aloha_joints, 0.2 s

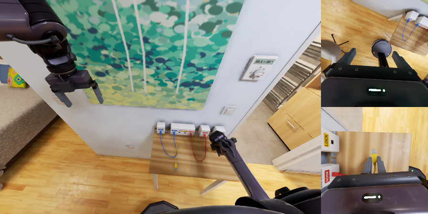R joints -10 26 7 90 -16 -84 110, 388 -477 80, -5 -42 -90, -99 13 0, 15. L joints 147 28 -137 91 -78 48 137, 507 226 541, 0 0 -100, 0 -100 0, 110. Torso joints 905. Base. Camera 137 -15 821, 71 -12 -69, -17 -99 0
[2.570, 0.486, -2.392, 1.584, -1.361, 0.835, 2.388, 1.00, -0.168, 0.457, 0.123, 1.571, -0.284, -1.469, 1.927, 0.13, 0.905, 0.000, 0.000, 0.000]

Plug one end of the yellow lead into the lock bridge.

[2.569, 0.486, -2.392, 1.585, -1.360, 0.834, 2.389, 1.00, -0.218, 0.528, 0.145, 1.580, -0.414, -1.288, 1.786, 0.00, 0.905, 0.000, 0.000, 0.000]
